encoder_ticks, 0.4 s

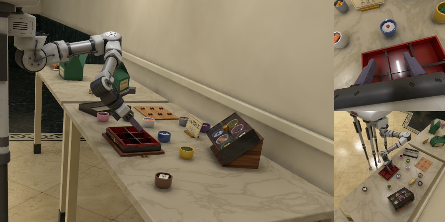R joints -9 104 107 132 129 92 -125, 612 -289 73, 71 -4 -71, -5 -100 0, 66. Torso joints 608. Base. Camera -16 -1669 543, 47 85 -25, 88 -46 11
1942,3236,3267,3547,3518,3094,627,66,608,0,0,2048

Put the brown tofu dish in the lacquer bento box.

2047,3235,3246,3461,3510,3050,707,66,608,0,0,2048
